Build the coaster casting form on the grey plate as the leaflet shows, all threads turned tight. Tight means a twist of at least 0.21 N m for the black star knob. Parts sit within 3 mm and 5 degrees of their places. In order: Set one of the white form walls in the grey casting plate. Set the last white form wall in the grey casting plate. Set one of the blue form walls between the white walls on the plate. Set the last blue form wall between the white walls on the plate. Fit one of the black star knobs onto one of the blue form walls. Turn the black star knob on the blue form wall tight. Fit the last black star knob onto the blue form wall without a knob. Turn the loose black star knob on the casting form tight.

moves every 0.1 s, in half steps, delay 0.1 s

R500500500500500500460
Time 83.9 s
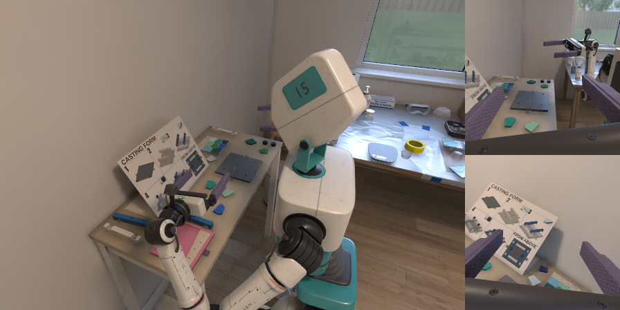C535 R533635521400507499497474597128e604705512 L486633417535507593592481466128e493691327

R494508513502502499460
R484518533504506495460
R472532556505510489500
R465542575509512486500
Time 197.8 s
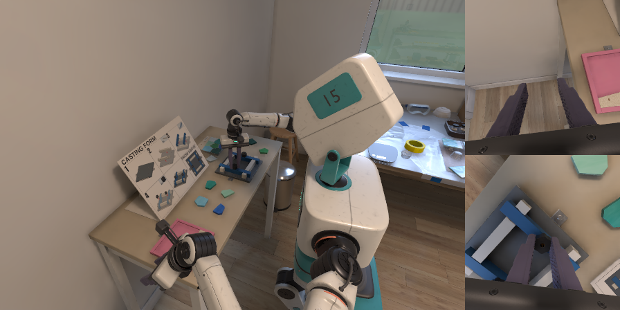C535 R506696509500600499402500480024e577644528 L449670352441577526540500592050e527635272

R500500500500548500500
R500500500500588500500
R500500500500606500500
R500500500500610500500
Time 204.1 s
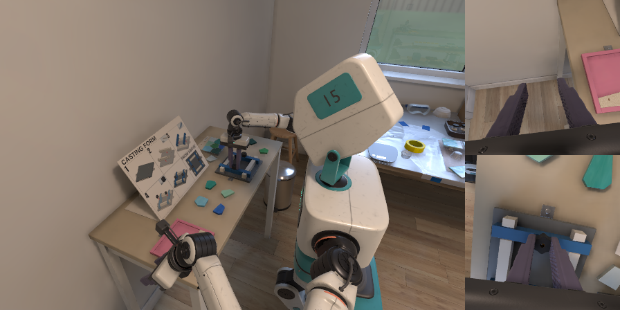C535 R506697509500600499415500553024e577645528 L449670352441577526540500592050e527635272

R500500500500610500500
R500500500500610500500
R500500500500610500500
R500500500500610500500
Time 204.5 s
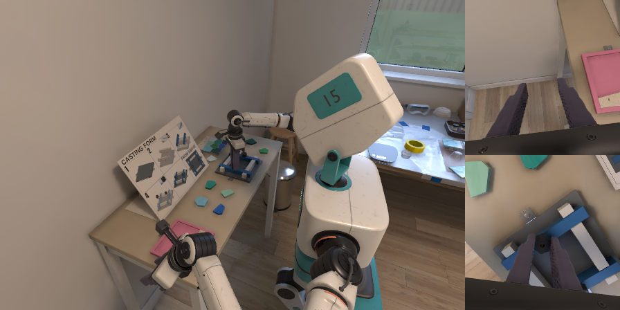C535 R506697509499600500482500598024e578644528 L449670352441577526540500592050e527635272

R500500500500610500500
R500500500500610500500
R500500500500610500500
R499500502500610500500
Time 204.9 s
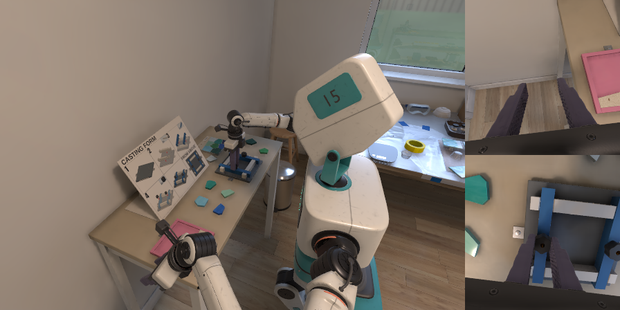C535 R506697509499600500561500579024e577644528 L449670352441577526540500592050e527635272

R499500502500610500500e498492501
R499500502500610500500
R499500502500610500500
R500500500500610500500
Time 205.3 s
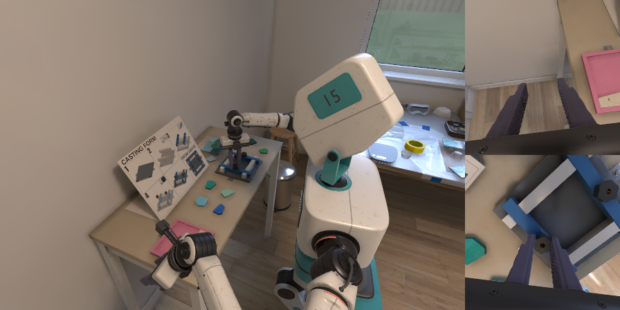C535 R506697509500600501600500508024e577644528 L449670352441577526540500592050e527635272

R500500500500610500500
R500500500501610498500
R500502500501604498513
R500500500500566500500
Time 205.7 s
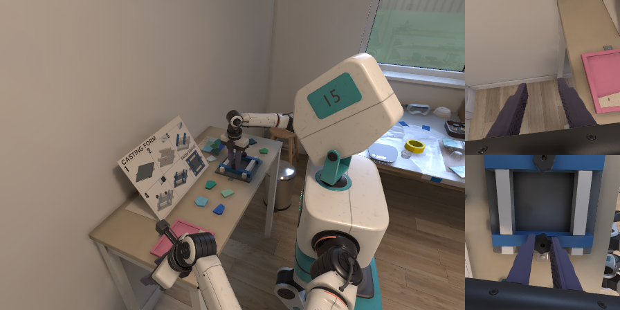C535 R506697509500600501574500433024e577644528 L449670352441577526540500592050e527635272

R502500501500526500500
hold
hold
R500502500
hold
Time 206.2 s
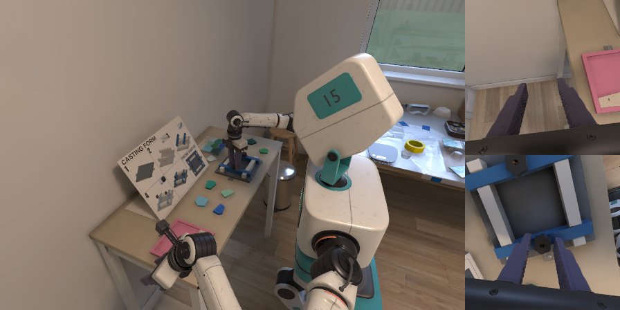C535 R506697509500600501566500425037e577644528 L449670352441577526540500592050e527635272

hold
hold
R500500500500454500500
R500498500500408500500
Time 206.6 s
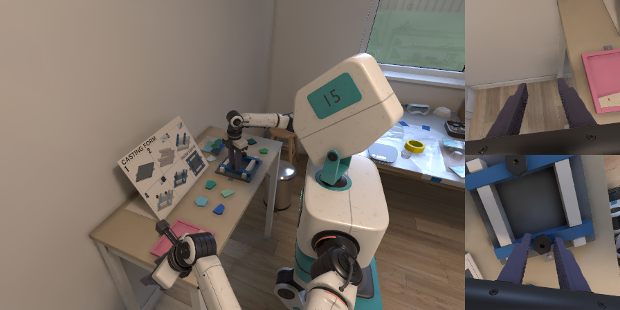C535 R506697509500600501576500435037e577645528 L449670352441577526540500592050e527635272

R500498500500390500500e499492502
R500500500500390500500
R498500499500390500500
R498500499500390500500
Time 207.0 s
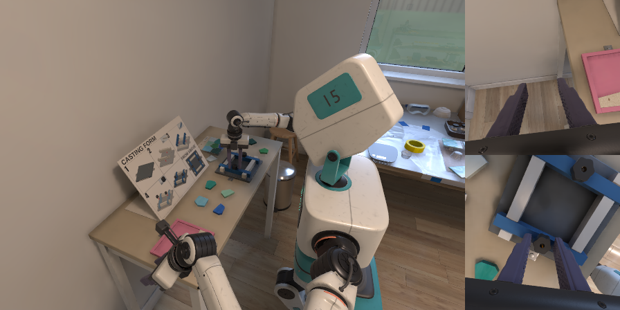C535 R506697509500600501599500512037e577644528 L449670352441577526540500592050e527635272

R500498500500390500500
R500498500500390500500
R500500500500388500500
R500500500500388500500
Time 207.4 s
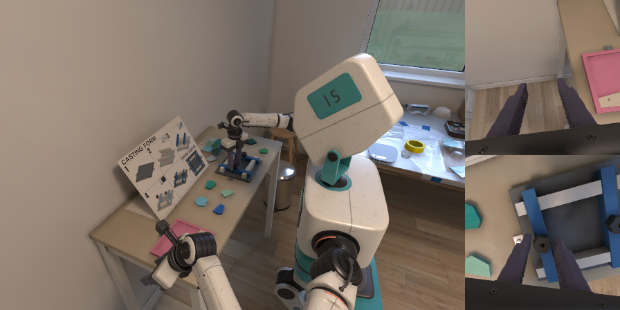C535 R506697509500600501557500582037e577644528 L449670352441577526540500592050e527635272

R500500500500390500500
R500500500499390502500e503492503
R500500500500390500500
R500498500500390500500
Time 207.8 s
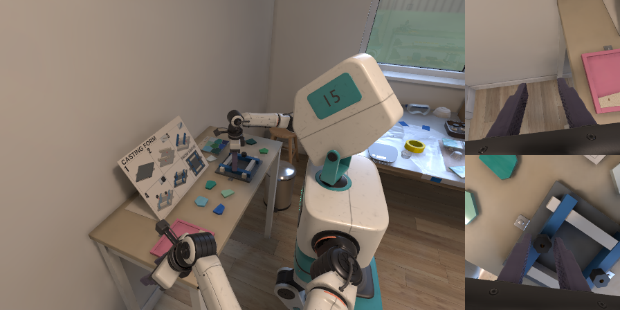C535 R506696509499600500478500597037e578644528 L449670352441577526540500592050e527635272

R500500500500390500500
R500500500500390500500
R500500500500390500500
R500500500500390500500
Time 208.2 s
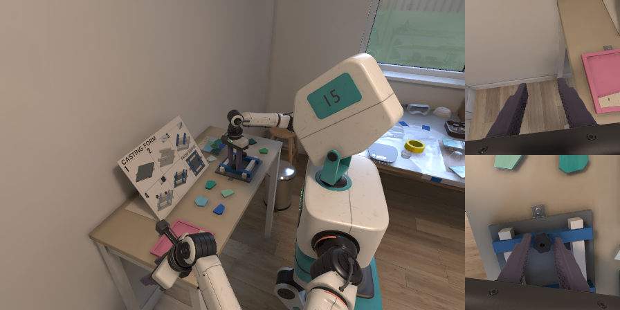C535 R506696509499600499413500549037e578644528 L449670352441577526540500592050e527635272

R500500500500390500500
R501500498501396498500
R501500498501436498500
R500500500500478500500
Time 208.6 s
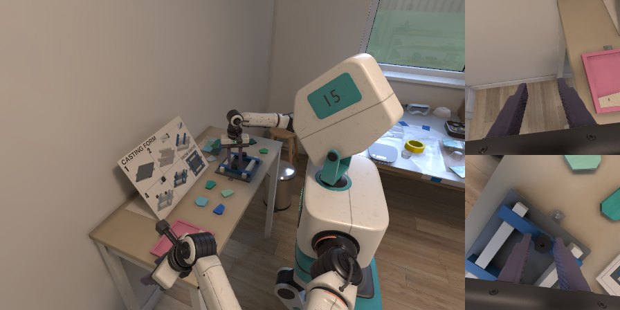C535 R506696508500600499402500482037e577645528 L449670352441577526540500592050e527635272

hold
R500500500500500500463
R500500500
hold
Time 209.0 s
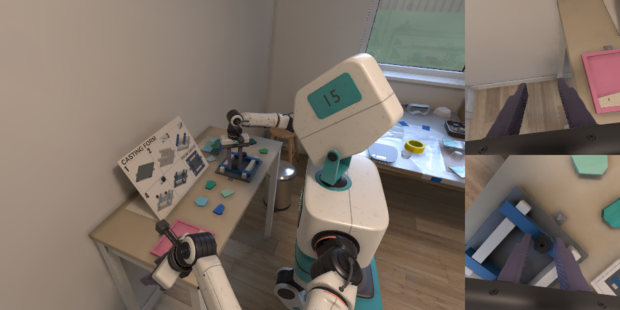C535 R506696509500600499402500480031e577645528 L449670352441577526540500592050e527635272

hold
hold
hold
R500500500500508500500
R500500500500546500500e501492502
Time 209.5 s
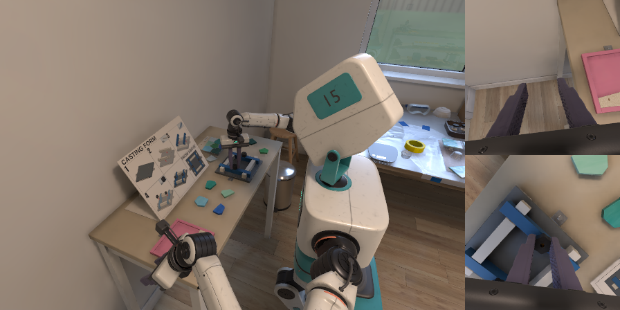C535 R506696509500600499402500482024e577645528 L449670352441577526540500592050e527635272

R500500500500588500500
R500500500500606500500
R499500502500610500500
R499500502500610500500
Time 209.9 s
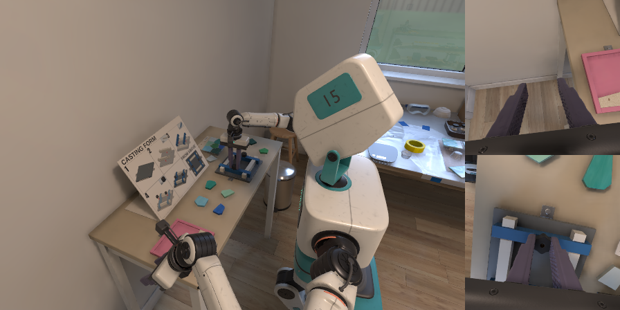C535 R506696509500600499415500553024e577644528 L449670352441577526540500592050e527635272

R500500500500610500500
R500500500500610500500
R500500500500610500500
R500500500500610500500e501492502
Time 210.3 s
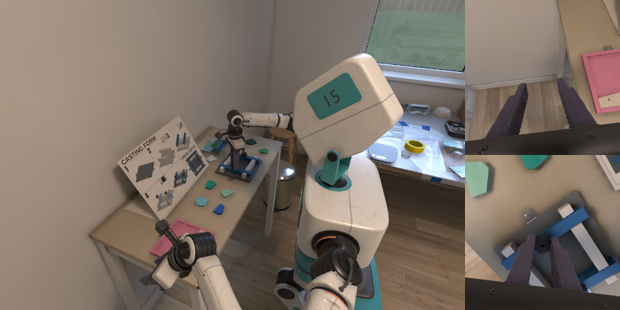C535 R506696509499600500482500598024e577645528 L449670352441577526540500592050e527635272

R500500500500610500500
R500500500500610500500
R500500500500610500500
R500500500500610500500
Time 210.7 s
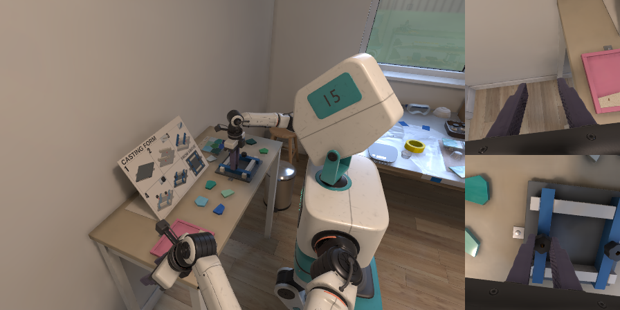C535 R506696509499600500561500579024e577644528 L449670352441577526540500592050e527635272

R500500500500610500500
R500500500500610500500
R500500500500610500500
R500500500500610500500
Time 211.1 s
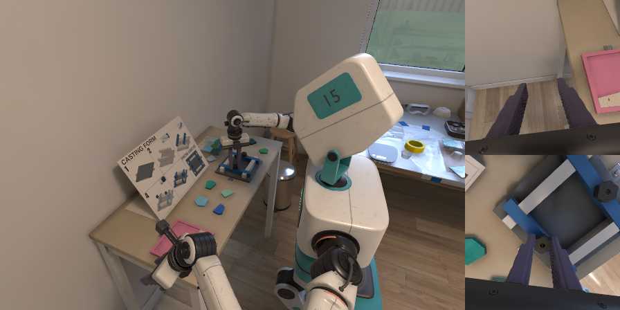C535 R506697509500600501600500508024e577644528 L449670352441577526540500592050e527635272

R500500500500610500500e496492501
R500500500500610500500
R500500500500604500513
R500500500501566498500
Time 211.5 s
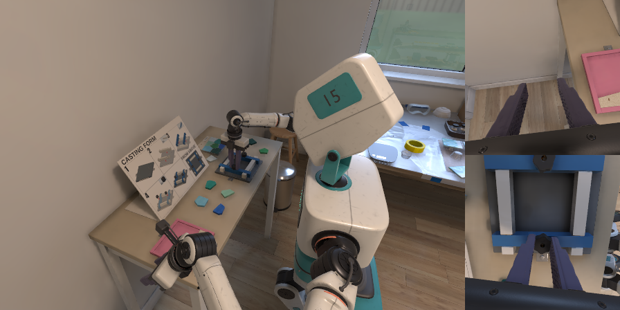C535 R506697509500600501574500433024e577644528 L449670352441577526540500592050e527635272

R500500500500526500500
R500500500500506500500
hold
hold
hold
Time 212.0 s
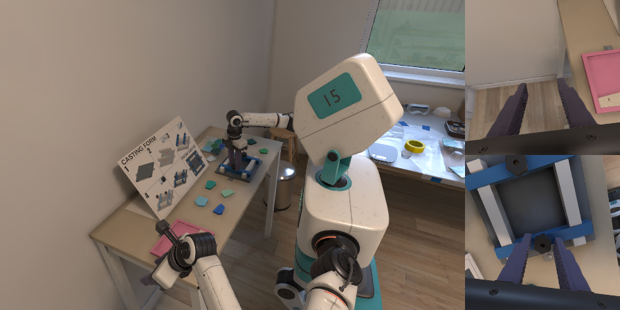C535 R506697509501600501566500425037e577644528 L449670352441577526540500592050e527635272

hold
R500500500500454500500
R500500500500406500500
R500500500500390500500
R500500500500390500500
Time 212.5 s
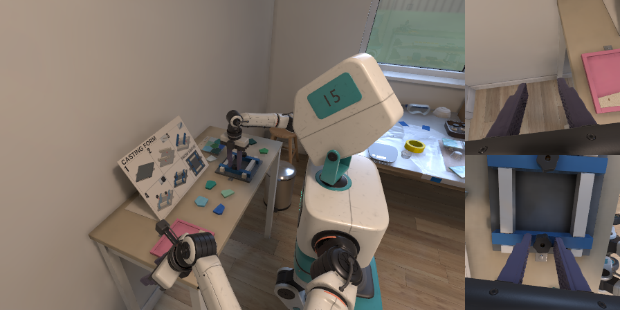C535 R506697509500600501596500471037e577644528 L449670352441577526540500592050e527635272

R500500500500390500500
R500500500500390500500
R500500500500390500500e503494503
R500500500500390500500
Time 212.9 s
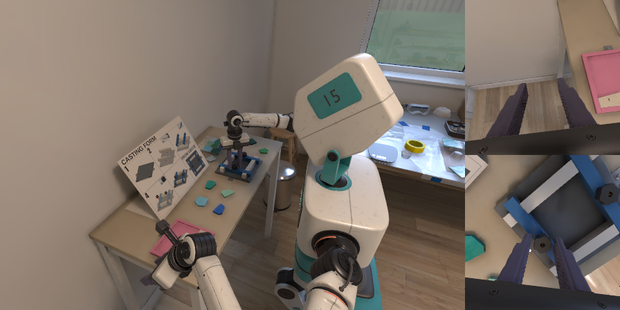C535 R506697509500600501586500551037e577644528 L449670352441577526540500592050e527635272

R500500500500390500500
R500500500500390500500
R500500500500390500500
R500500500500388500500
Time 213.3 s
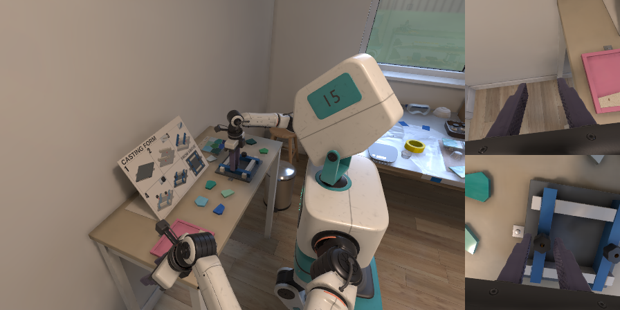C535 R506697509499600501519500598037e577644528 L449670352441577526540500592050e527635272

R498500499500388500500
R500500500498390499500
R500500500498390499500e501492502
R500500500500390500500
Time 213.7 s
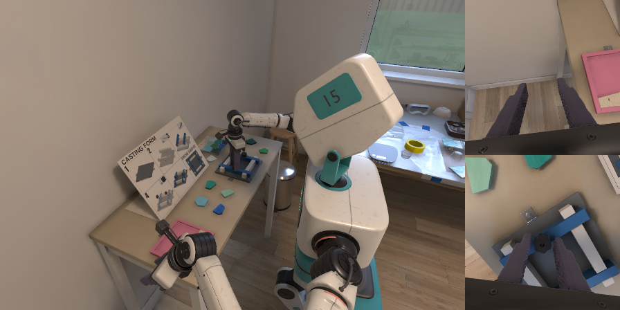C535 R506697509500600499440500580037e577644528 L449670352441577526540500592050e527635272

R500500500500390500500
R501502498500390500500
R500500500500390500500
R500498500500398500500
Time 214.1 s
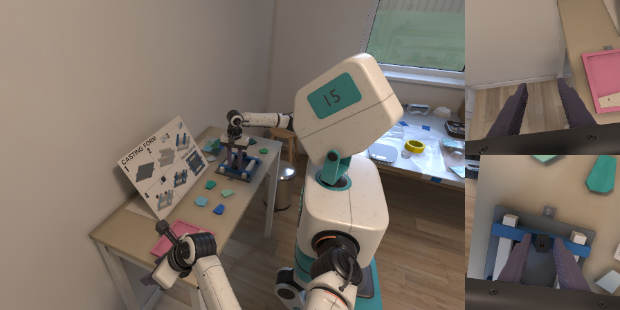C535 R506697509500600499400500509037e577644528 L449670352441577526540500592050e527635272

R500500500500436500500
R500500500500476500500
R500500500
R500500500500502500463
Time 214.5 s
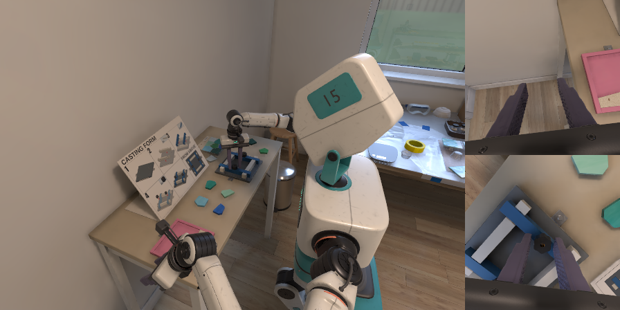C535 R506696509500600499402500480037e577644528 L449670352441577526540500592050e527635272

hold
hold
hold
hold
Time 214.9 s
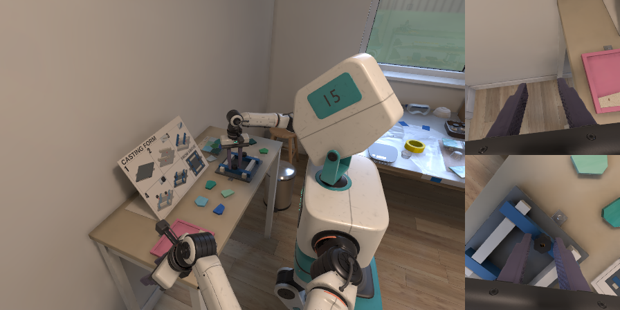C535 R506697509500600499402500481025e577644528 L449670352441577526540500592050e527635272

hold
R500500500500506500500
R500500500500546500500
R500500500500588500500
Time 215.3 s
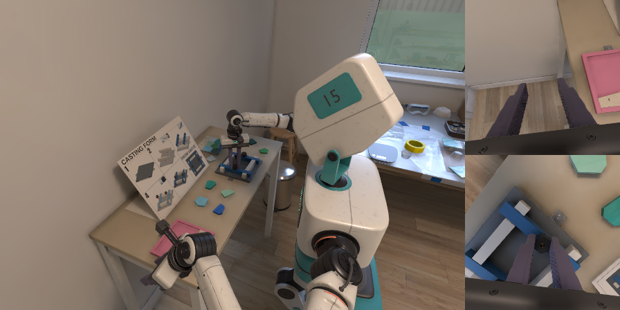C535 R506697509500600499400500495024e577644528 L449670352441577526540500592050e527635272

R500500500500606500500
R500500500500608500500e503494503
R500500500500608500500
R500500500500608500500
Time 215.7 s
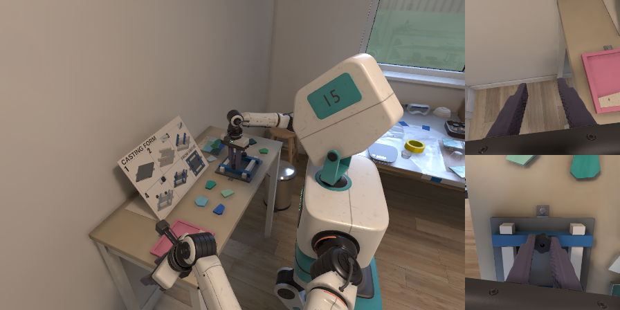C535 R506697509499600499427500569024e578644528 L449670352441577526540500592050e527635272

R500500500500610500500
R500500500500610500500
R500500500500610500500
R500500500500608500500
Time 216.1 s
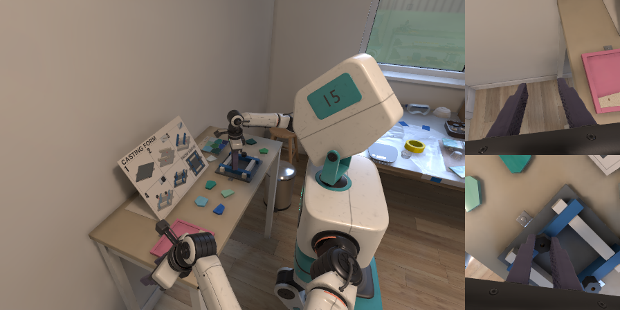C535 R506697509499600500502500600024e578644528 L449670352441577526540500592050e527635272

R500500500500608500500
R500500500500610500500e499492502
R500500500500610500500
R500500500500610500500
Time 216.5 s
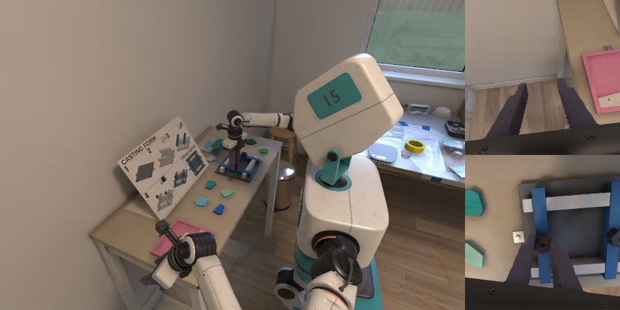C535 R506697509499600501575500566024e577644528 L449670352441577526540500592050e527635272

R500500500500610500500
R500500500500608500500
R500500500500608500500
R500500500500602500500
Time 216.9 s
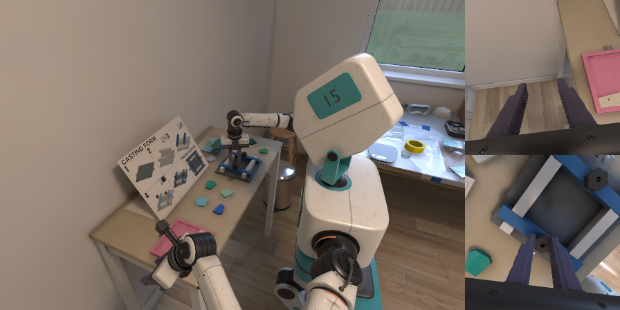C535 R506697509500600501600500490024e577644528 L449670352441577526540500592050e527635272

R500500500500564500500
R500500500500524500500
hold
hold
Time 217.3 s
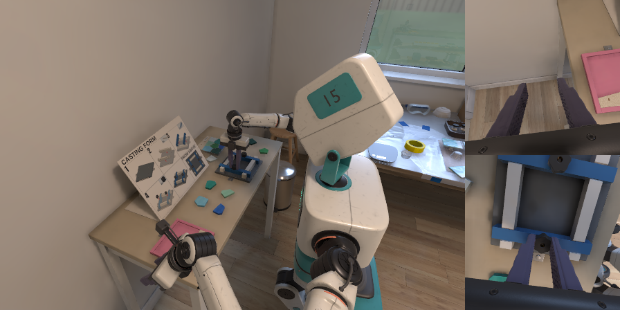C535 R506697509500600501593500463024e577644528 L449670352441577526540500592050e527635272

R500500500500502500524
hold
hold
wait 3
R500498500501500498522
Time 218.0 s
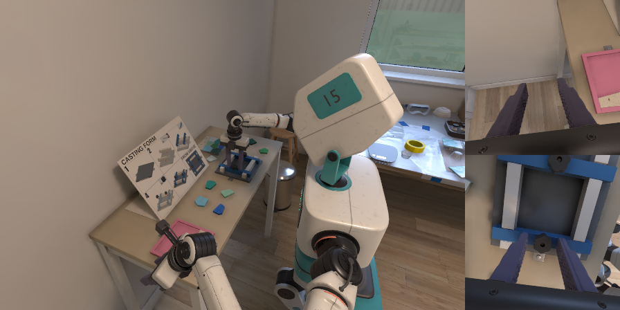C535 R506697509500600501593500463048e577644528 L449670352441577526540500592050e527635272

R498478499502496499500
R494456498504490499500
R485452495509476497500
R477460493516462495500e461466484
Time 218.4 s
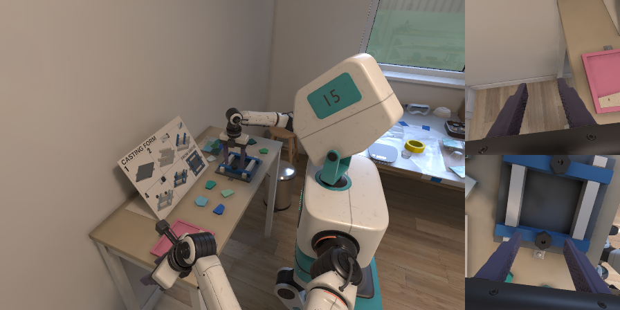C535 R505690508501600504595500468070e573642526 L449670352441577526540500592050e527635272

R473470492520456496500e465454483
R471474493521456498500e472454483
R471480493521456500500e476466484
R469482493520456502500e481482488
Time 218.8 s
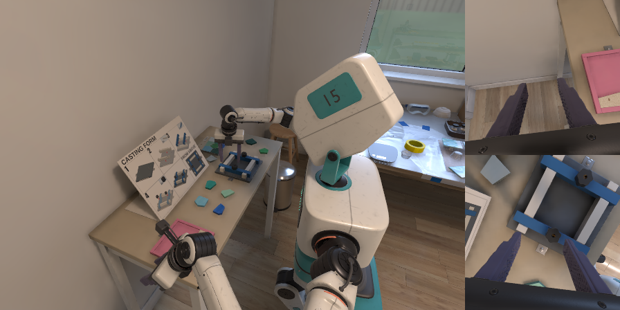C535 R499684507500598519600500501070e566633523 L449670352441577525540500592050e527635272

R467484490520456504500
R467482490519454506500
R467482490521454506500
R466482489520456508500
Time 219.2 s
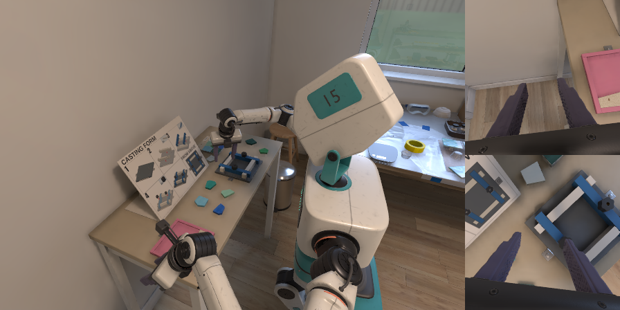C535 R492680505488594532594500535070e563631521 L449670352441577526540500592050e527635272

R464482489518456510500
R464482489515456511500
R464482487515456513500
R465480485514456515500
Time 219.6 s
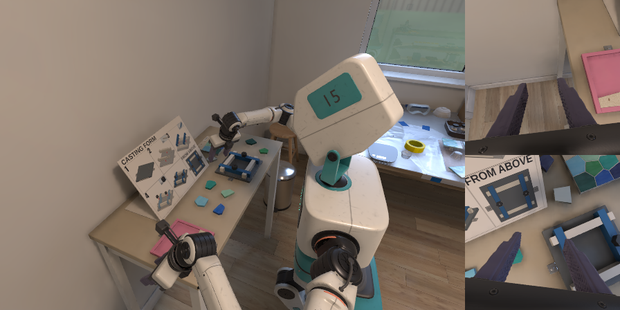C535 R484676502469588537577500564070e565630522 L449670352441577526540500592050e527635272

R465480483514456517500
R467482484512458516500
R472486487509464513500
R480488490505474510500
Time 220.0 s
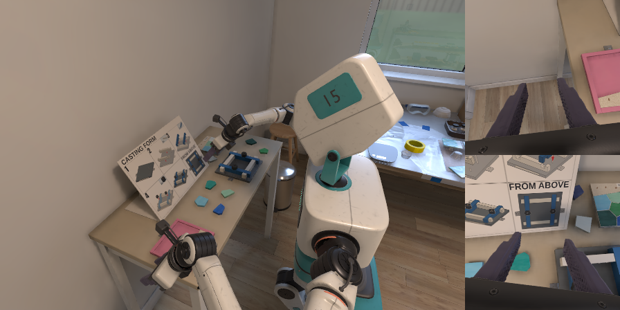C535 R476672499448579532552500585070e570632524 L449670352441577526540500592050e527635272

R489494495502486507500
hold
R500500500
hold
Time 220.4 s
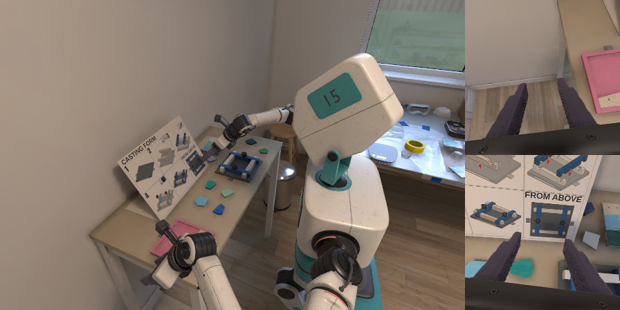C535 R474671498442576528544500590070e571633525 L449670352441577526540500592050e527635272

hold
hold
hold
hold
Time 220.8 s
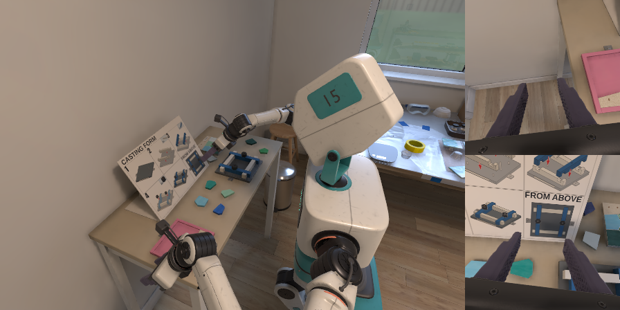C535 R474671498442576528544500590070e571633525 L449670352441577526540500592050e527635272

hold
hold
hold
hold
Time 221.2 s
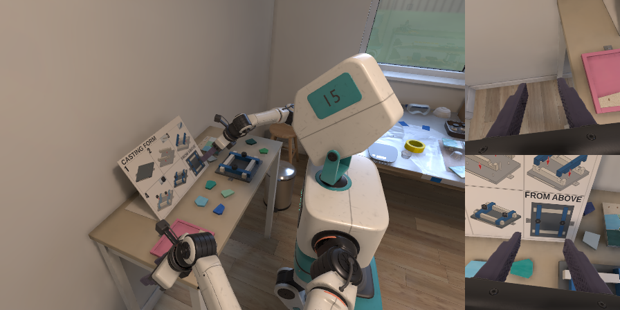C535 R474671498442576528544500590070e571633525 L449670352441577526540500592050e527635272

done
